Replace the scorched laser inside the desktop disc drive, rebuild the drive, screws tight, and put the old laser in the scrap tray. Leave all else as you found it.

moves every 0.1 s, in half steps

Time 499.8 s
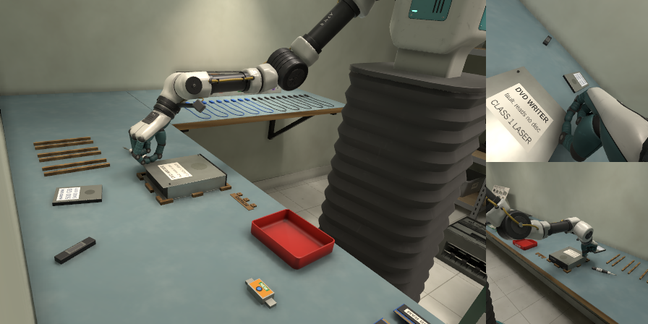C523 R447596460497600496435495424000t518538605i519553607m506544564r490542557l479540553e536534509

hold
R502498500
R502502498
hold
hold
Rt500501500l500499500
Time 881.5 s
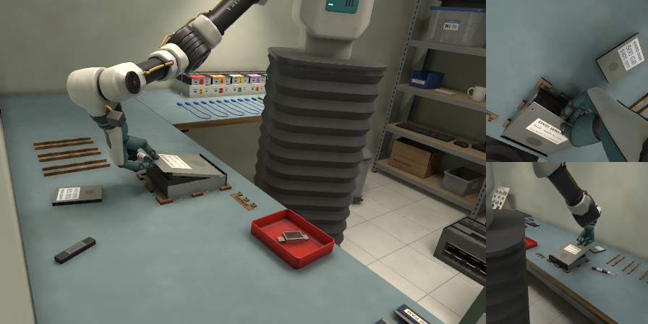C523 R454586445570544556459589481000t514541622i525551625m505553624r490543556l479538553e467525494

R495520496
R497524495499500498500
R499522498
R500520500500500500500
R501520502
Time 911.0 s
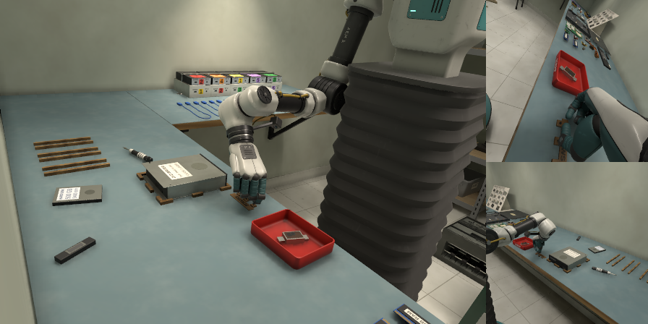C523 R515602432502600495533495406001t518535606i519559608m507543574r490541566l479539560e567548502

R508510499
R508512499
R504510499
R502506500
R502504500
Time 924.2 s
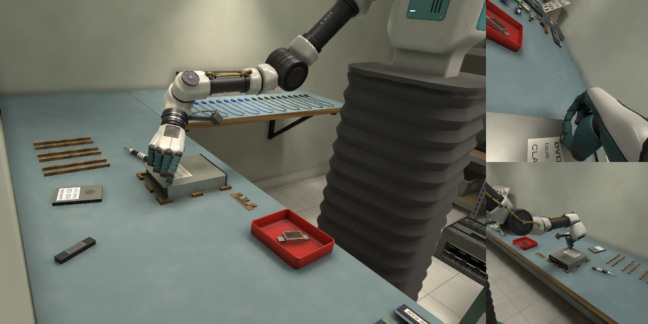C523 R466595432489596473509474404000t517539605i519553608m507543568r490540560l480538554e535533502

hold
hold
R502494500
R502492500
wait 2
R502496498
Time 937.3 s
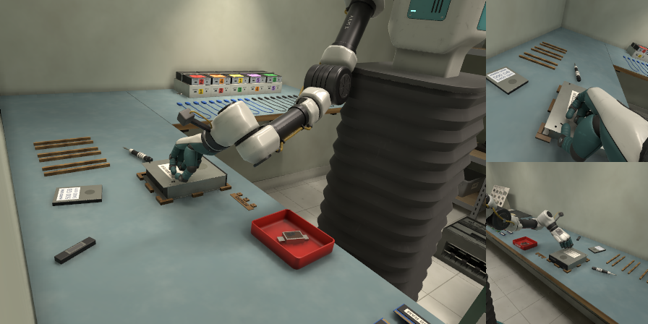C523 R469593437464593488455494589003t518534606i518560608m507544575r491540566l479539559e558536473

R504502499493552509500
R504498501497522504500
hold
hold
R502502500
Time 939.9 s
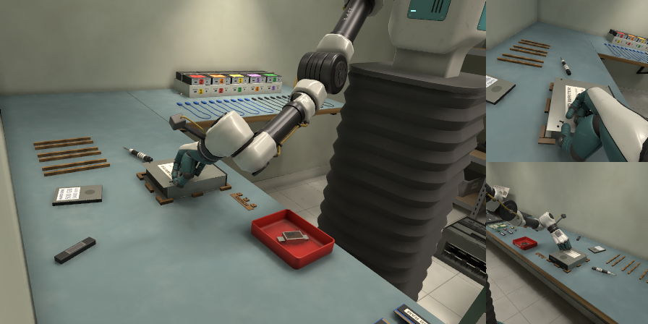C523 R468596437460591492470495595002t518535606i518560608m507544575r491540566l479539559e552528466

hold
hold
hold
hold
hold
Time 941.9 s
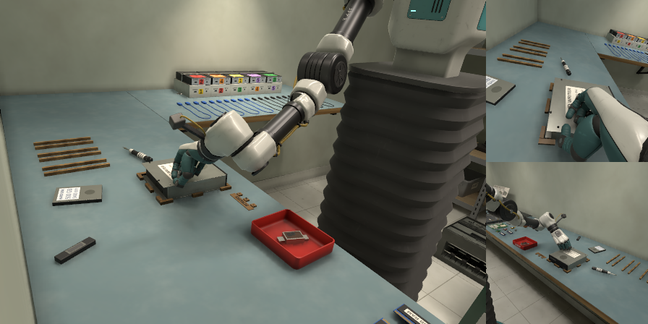C523 R468596437460591492470495595003t517534607i518560608m507544575r491540566l479539559e552528466

hold
hold
hold
hold
Rt499498500
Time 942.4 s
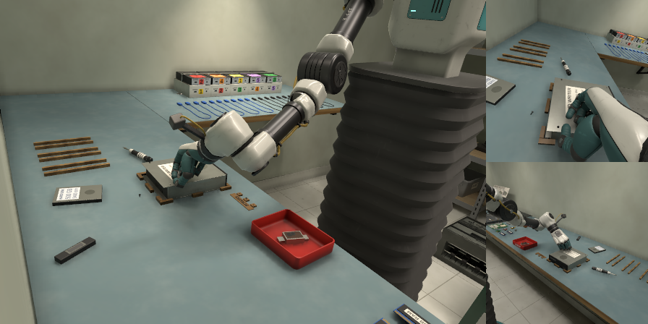C523 R468596437460591492470495595003t517534606i518560608m507544575r491540566l479539559e552528466

hold
R504500501
hold
hold
Rt500499500
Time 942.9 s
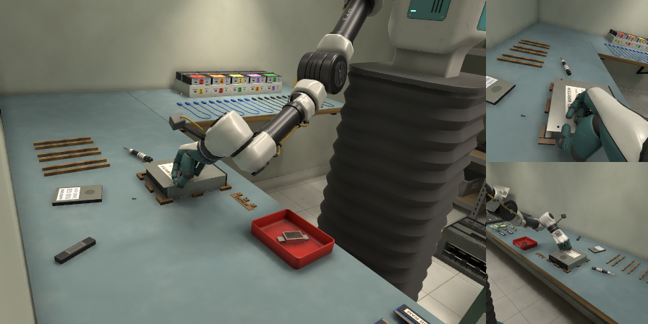C523 R468596437460591492470495595004t517534605i518560608m507544575r491540566l479539559e552528466

hold
hold
Rt499500500
hold
R504494501
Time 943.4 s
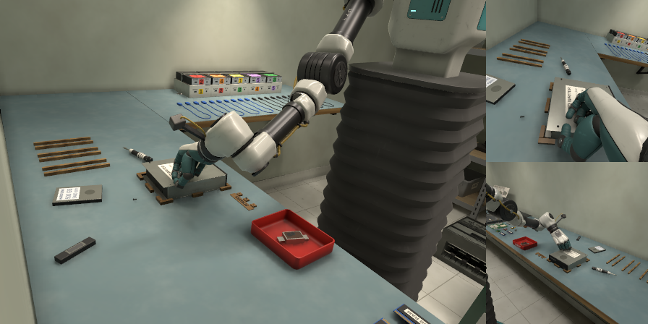C523 R468597437460591493470495595003t518534605i518560608m507544575r491540566l479539559e552528466

R504488501
R502480500
R500474500t500500501
R502478500
hold
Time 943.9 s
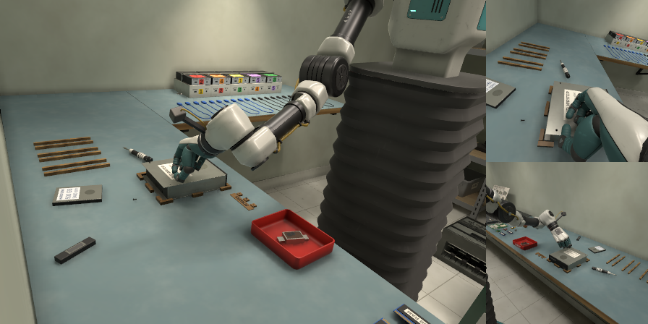C523 R469593437460591493470495595003t517534606i518560608m507544575r491540566l479539559e554530467

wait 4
R502496498
hold
hold
R502496500
hold
R500494500500496500500
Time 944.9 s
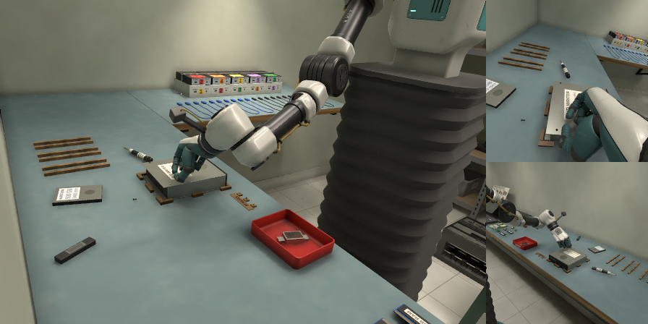C523 R468593437460591492470495595003t517534606i518560608m507544575r491540566l479539559e553529467

R496490499503472494500
R492486501510442489500
R490482503512422486500
R488480502512414484500
R486482500516412486500
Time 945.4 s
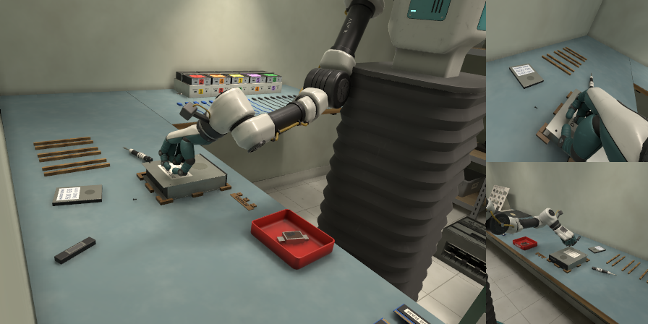C523 R466590437479596482421494561003t517534606i518560608m507544575r491540566l479539559e559539478

R486484498519410493500
R486486496519410495500
R486488496521410497500
R487488494518412499500
R489490494518412501500
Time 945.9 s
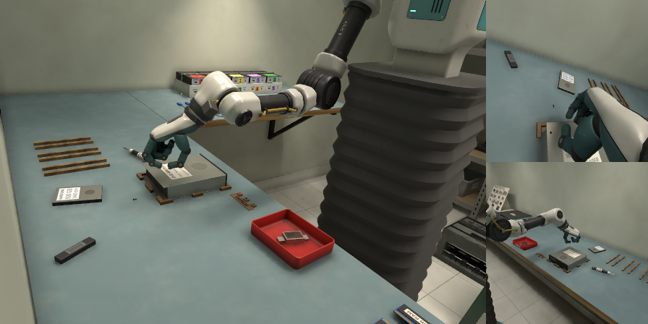C523 R462587436495599489402494484003t517534606i518560608m507544575r491540566l479539559e557542489

R489488494514410502500
R489490494510410503500
R489490494507410505500
R489490494505410505500
R492490497503434505500
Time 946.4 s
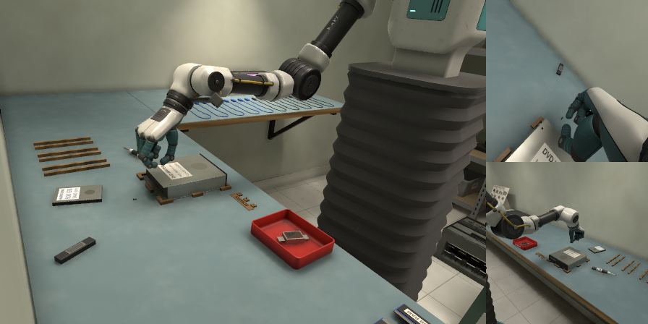C523 R459586435497600495443494418003t517534606i518560608m507544575r491540566l479539559e544538496

R498492500502470502500
hold
hold
R504498501500500500500
hold
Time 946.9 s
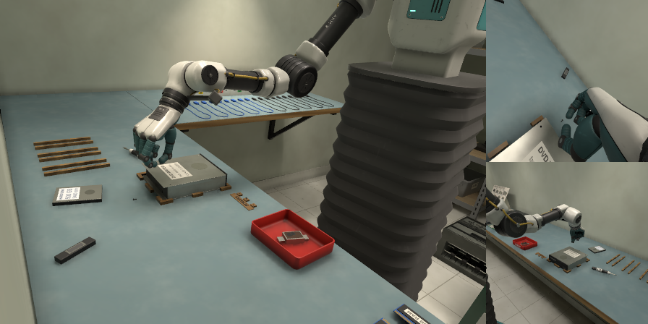C523 R459585435497600495449494414003t517534606i518560608m507544575r491540566l479539559e541536497

hold
hold
R502496502 B500499502
R501496504 B499498503
R501496506500502500500 B499498504
R501496508 B499498505
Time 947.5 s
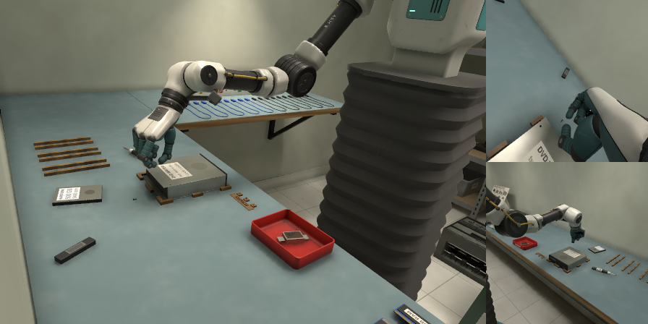C523 R458585435497600495449494414003t517534606i518560608m507544575r491540566l479539559e540536497

R501496508500502500500 B499497506
R501498508500504500500 B499497507
R500498510500504500500 B499497508
R500496512500504500500 B498496509
R500494514500504500500 B498495510
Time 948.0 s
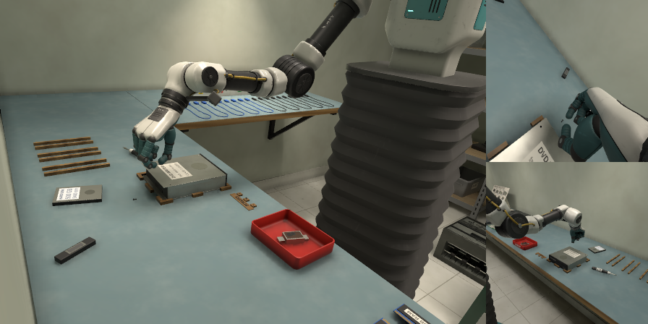C523 R458586434497600495449495414003t517534606i518560608m507544575r491540566l479539559e539537499

R499496516500504500500 B498495511
R499496518500504500500 B498494512
R498496518500506500500 B497494512
R498496518500506500500 B497494513
R500496520500506500500 B497493515
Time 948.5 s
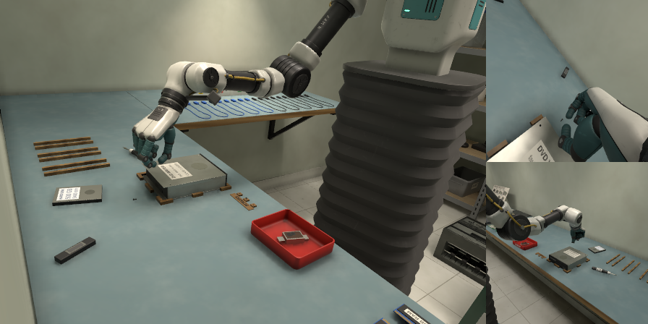C523 R458586435497600495449495414003t517534606i518560608m507544575r491540566l479539559e537538502

R499496520500506500500 B498492516
R497498522500506500500 B497492516
R496496524500508500500 B497492517
R499496527500508500500 B497492518
R499496527499508502500 B497492519
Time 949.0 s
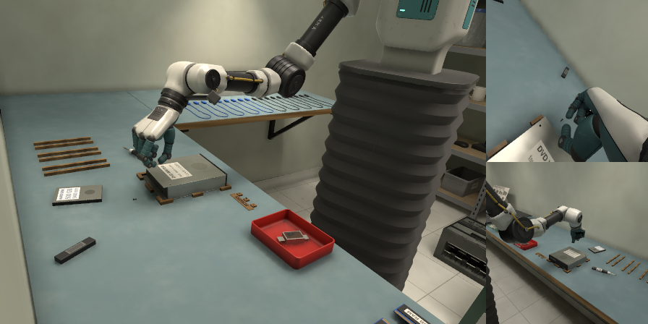C523 R458586435498600495449495414003t517534606i518560608m507544575r491540566l479539559e534539507

R497496526499508502500 B496491519
R498496527502508501500 B496491520
R495496528500508500500 B496490521
R496498530500508500500 B496490521
R495496530500508500500 B496490521
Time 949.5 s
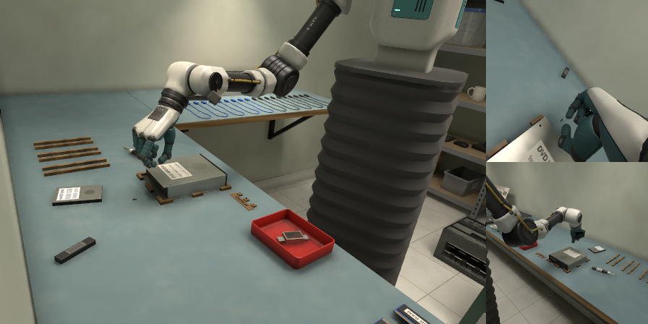C523 R458586435497600495449494414003t517534606i518560608m507544575r491540566l479539559e530539512

R497496531500510500500 B496490522
R496496531500510500500 B496489523
R497498533500510500500 B496489524
R494496533500510500500 B496489523
R496498533502510501500 B496489523
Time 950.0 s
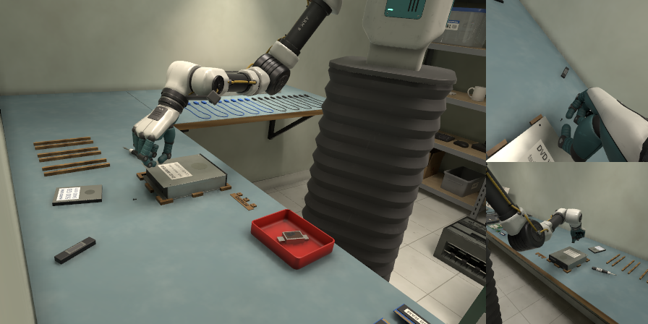C523 R458586435497600495449495414003t517534606i518560608m507544575r491540566l479539559e525540518

R496496531502510501500 B496488524
R494496533500510500500 B496488525
R494498533500510500500 B496489525
R495498534500510500500 B495489525
R497496533500510500500 B495488525
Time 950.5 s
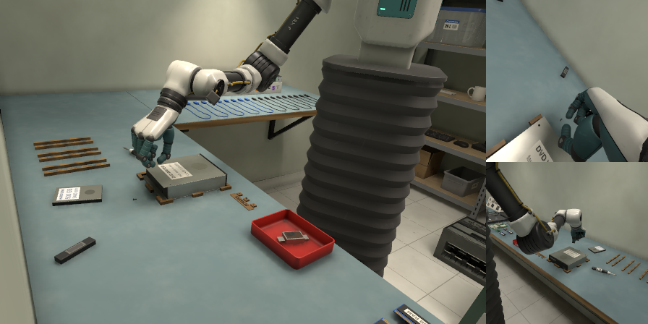C523 R458586435497600496449495414003t517534606i518560608m507544575r491540566l479539559e517539524

R497496536500510500500 B495488525
R494498536500510500500 B496488525
R494498534500510500500 B496488525
R495496533500510500500 B496488525
R496498534500510500500 B495489525
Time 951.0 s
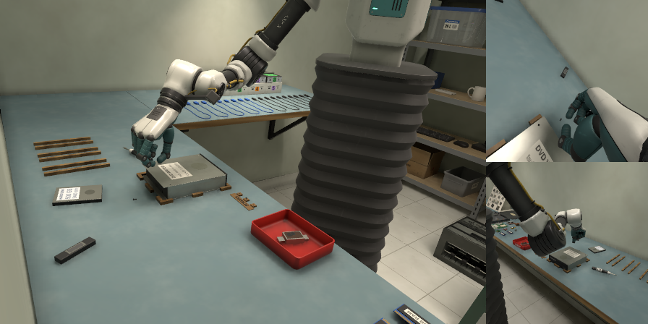C523 R457585435497600495449495414003t517534606i518560608m507544575r491540566l479539559e508537530

R495498534500510500500 B495489525
R496496535502510501500 B496488524
R496496533502510501500 B496488524
R494498532500510500500 B496489524
R494498532500510500500 B495489524
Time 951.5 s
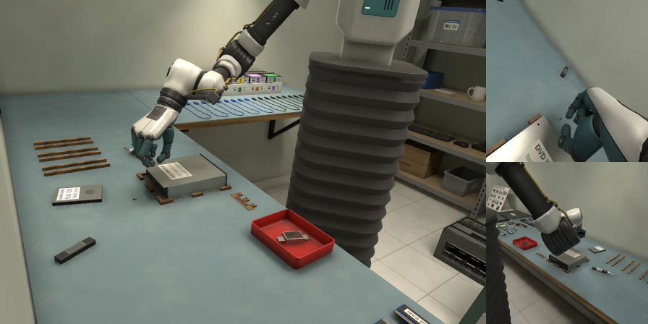C523 R457585436497600496449495414003t517534606i518560608m507544575r491540566l479539559e498533535

R496496531500510500500 B496489524
R495498531500510500500 B496489523
R495498528500508500500 B496489522
R496498530500508500500 B496490522
R495498530500510500500 B496490522
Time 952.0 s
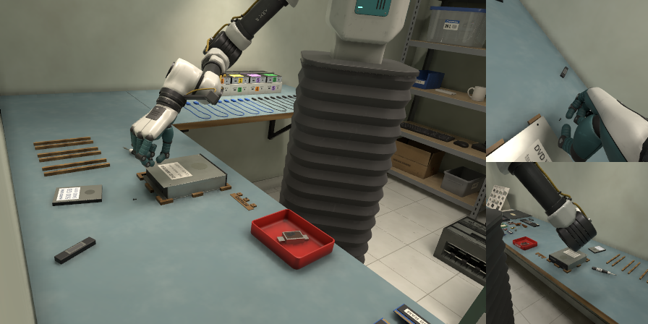C523 R457585436497600495449494414003t517534606i518560608m507544575r491540566l479539559e487528538

R498496527500510500500 B496490521
R497496527500508500500 B496490520
R497498527500508500500 B497491520
R495498525500508500500 B497491519
R496498524501506502500 B497492518
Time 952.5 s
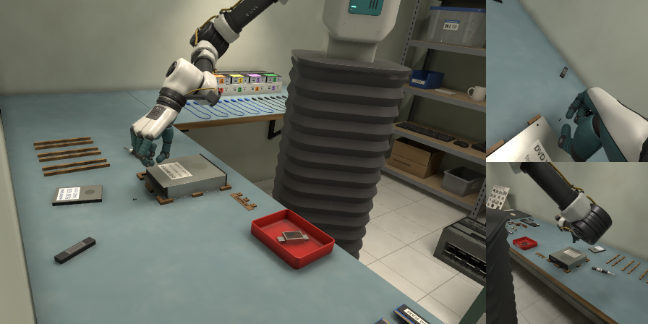C523 R457585436497600495449494414003t517534606i518560608m507544575r491540566l479539559e477522538

R497498522501506502500 B496492518
R499498521500506500500 B497492517
R498496521500508500500 B497492516
R495498521500506500500 B497493515
R497498520502506499500 B497493515
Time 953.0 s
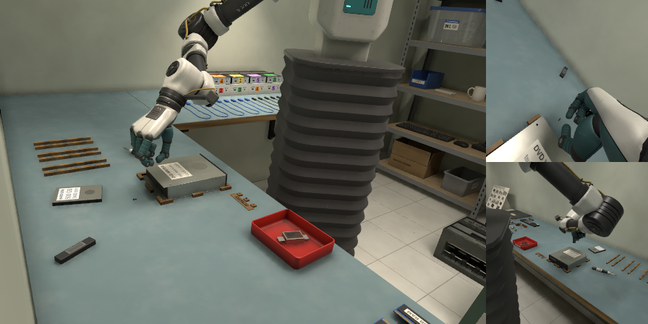C523 R457585436497600495449494414003t517534606i518560608m507544575r491540566l479539559e468516537

R497498517500506500500 B498494514
R498498516500506500500 B498494512
R500498514 B498495511
R499496513501504502500 B498495511
R499498513 B498495510
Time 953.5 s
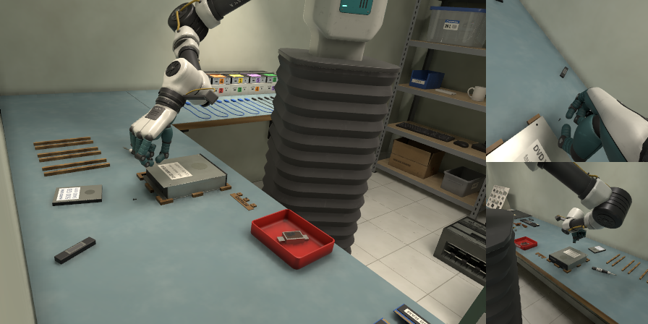C523 R456585436497600495449494414003t517534606i518560608m507544575r491540566l479539559e461511535

R500498512500504500500 B498496509
R499498510 B498497508
R500496507500504500500 B499497507
R501496506 B499497506
R502498503 B499498504
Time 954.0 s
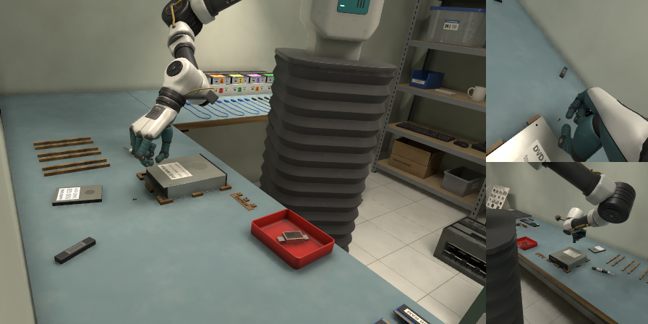C523 R456585436497600495449494414003t517534606i518560608m507544575r491540566l479539559e457507533

R502498503 B499498503
R502498503500502500500 B500498503
hold
hold
hold
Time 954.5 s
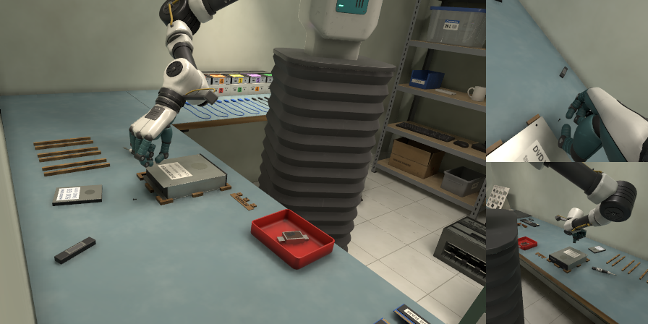C523 R456585435497600495449494414003t517534606i518560608m507544575r491540566l479539559e456507532

hold
R492506491499470498500
R482514485500444496500
R480512486502442496500
R486508487501456497500
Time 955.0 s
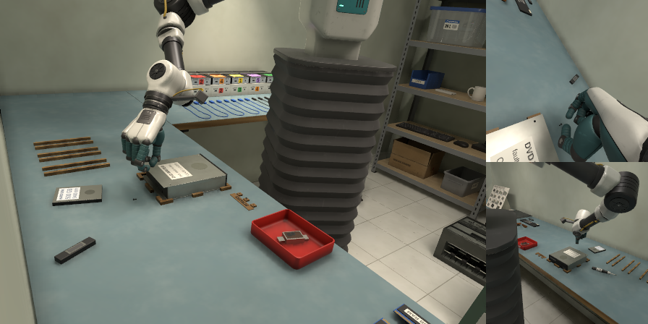C523 R454588433501600495476495403003t517534606i518560608m507544575r491540566l479539559e452500528

R490506490499462498500
R491504492499466498500
R492502491501468497500
R493504492501474497500
R494504494500476500500
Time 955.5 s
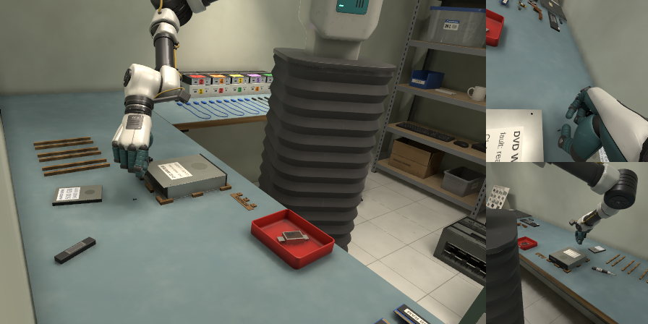C523 R451590431505600495506495400003t517534606i518560608m507544575r491540566l479539559e451499524

R494504497500476500500
R494502497502476499500
R495502496502476499500
R497506495501474497500
R496512493501468495500
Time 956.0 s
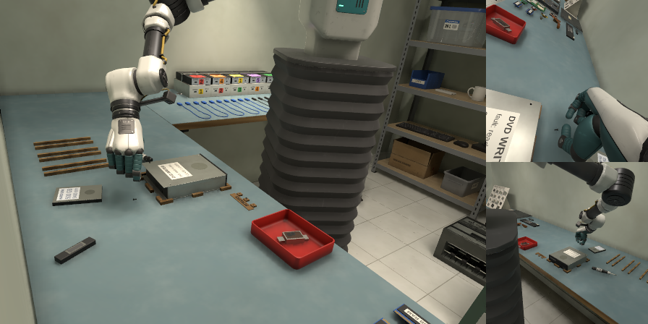C523 R448592430506600497527495404003t517534606i518560608m507544575r491540566l479539559e450498518

R498516492503464494500
R497518490503464494500
R496522493503466494500
R497526495503468494500
R498528497504472495500
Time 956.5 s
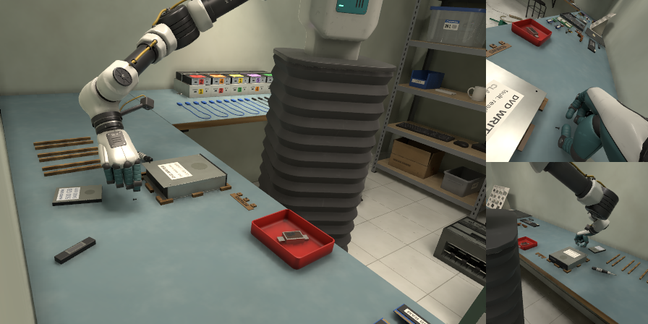C523 R446599428513599502554495416003t517534606i518560608m507544575r491540566l479539559e459514507

R498530497504472495500
R502522499502478496500
R507508500
R504498502503498501500
hold
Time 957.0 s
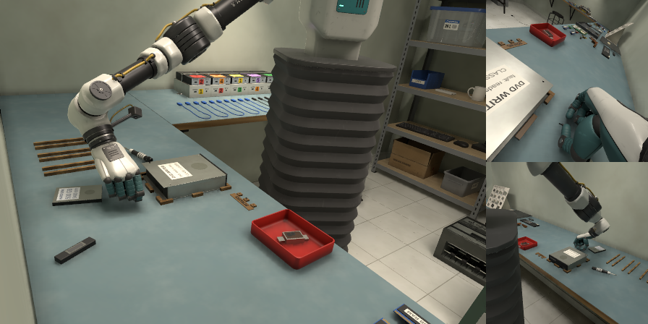C523 R446604427516599506566494425003t517534606i518560608m507544575r491540566l479539559e467519493

hold
hold
R502498503
R501502506
R503504505
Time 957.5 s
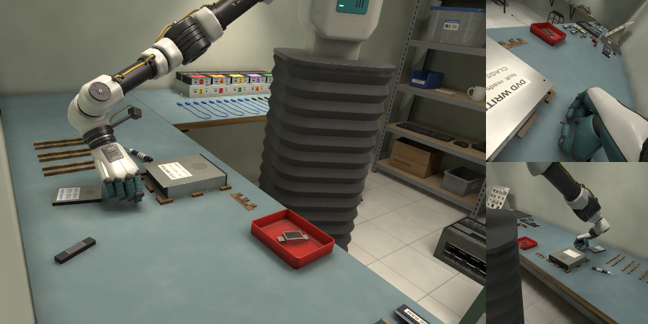C523 R446605428515599507566495425003t517534606i518560608m507544575r491540566l479539559e467519492

R504504502
hold
hold
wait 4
R506494503
hold
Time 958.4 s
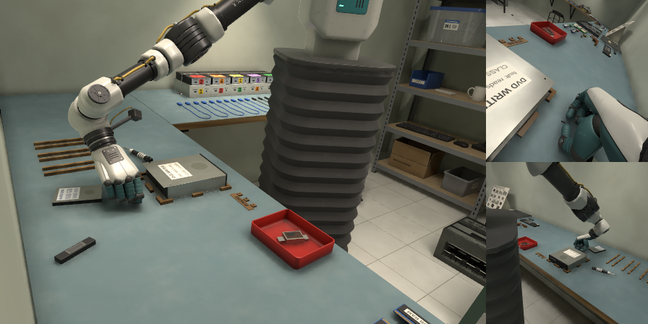C523 R446606427515599507566495425003t517534606i518560608m507544575r491540566l479539559e468520491

hold
hold
hold
R503496501
R503498501
R504498502
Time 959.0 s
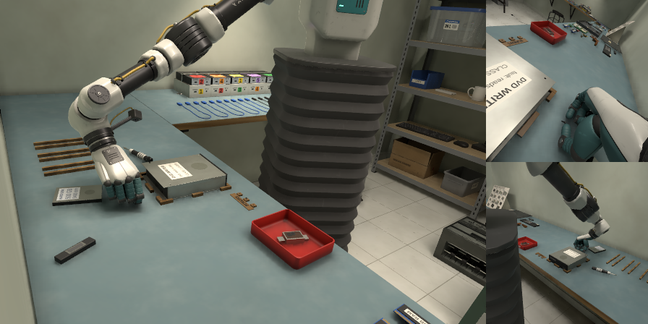C523 R446606428515599507566495425003t517534606i518560608m507544575r491540566l479539559e468520490

hold
hold
R504496502
hold
hold
R504496502
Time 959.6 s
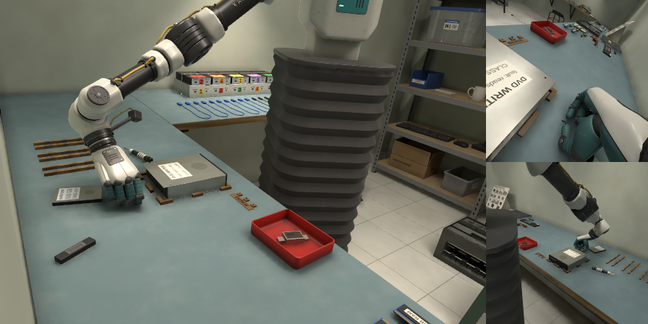C523 R446606428515599507566495425003t517534606i518560608m507544575r491540566l479539559e468520490

hold
hold
Rt501504501i501495500
hold
Rt500504500i500495500
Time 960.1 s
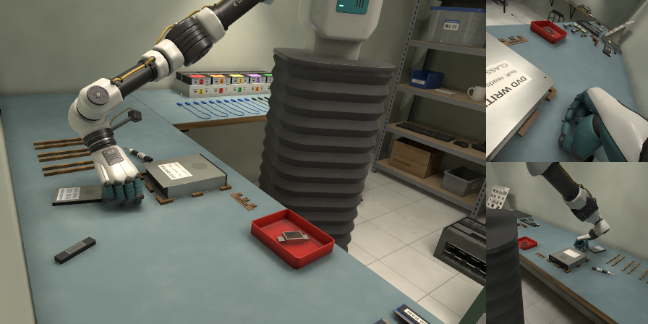C523 R446606428515599507566495425000t518537607i519555608m507544575r491540566l479539559e468520489

Ri500495500
Rt500502500
Rt500499500i500499499
Rt500500499i500498498m500500499
Rm500500497r500500498l500500498
